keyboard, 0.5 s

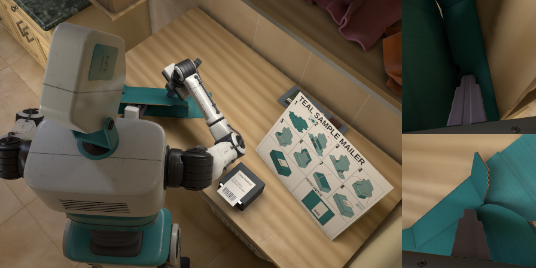R -91 1376 953, -24 94 26, 59 35 -72, 0. L -197 1399 909, 18 52 83, -11 85 -51, 0. Base. Camera 1430, 2 87 49, 100 -2 0

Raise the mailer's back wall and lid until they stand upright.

-
